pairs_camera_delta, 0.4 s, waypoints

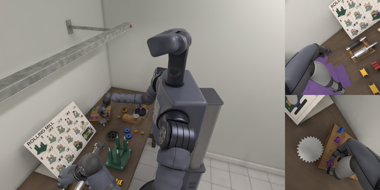R -313 184 1418, 27 73 62, -96 14 26, 10, tips 15 28 124, 15 62 125, 7 44 73, -10 40 64, -21 39 58. L -270 367 699, -1 84 55, 96 17 -24, 96, tips 15 12 123, 21 -106 124, 4 -106 125, -13 -107 122, -28 -104 102. Base. Camera 981, 1 -84 -55

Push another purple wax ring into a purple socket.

R: position x=+6 y=-22 z=-10 rotation rx=-0.2 ry=-0.2 rz=+0.7 grip=-10 thumb thumb_x=+0 thumb_y=+8 thumb_z=-2 index index_x=+1 index_y=-6 index_z=-1 middle middle_x=+0 middle_y=+0 middle_z=-4 ring ring_x=+0 ring_y=+0 ring_z=-4 little little_x=+1 little_y=+1 little_z=-3 | base forward=+0 left=+0 turn_left=+0.0
